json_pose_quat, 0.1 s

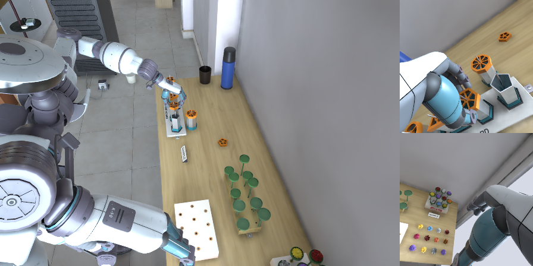R 406 -499 1447, 0 0 -100, 96 -27 0, 119, tips 21 -14 152, 30 130 154, 6 130 155. L 501 465 969, 0 0 -100, -100 1 0, 46, tips 22 -23 153, 33 -90 155, 9 -90 154. Base. Camera 473 -688 1931, 10 68 -72, 99 -15 0
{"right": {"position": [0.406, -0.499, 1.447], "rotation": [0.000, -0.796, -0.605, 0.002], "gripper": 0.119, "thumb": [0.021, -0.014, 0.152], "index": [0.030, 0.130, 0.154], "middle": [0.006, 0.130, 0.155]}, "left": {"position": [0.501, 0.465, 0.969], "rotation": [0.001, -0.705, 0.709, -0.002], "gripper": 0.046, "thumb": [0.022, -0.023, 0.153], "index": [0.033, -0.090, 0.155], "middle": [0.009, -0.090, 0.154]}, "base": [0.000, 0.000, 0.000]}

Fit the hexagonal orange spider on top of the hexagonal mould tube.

{"left": {"position": [0.501, 0.465, 0.967], "gripper": 0.031, "thumb": [0.022, -0.037, 0.151], "index": [0.033, -0.082, 0.153], "middle": [0.009, -0.083, 0.152]}}
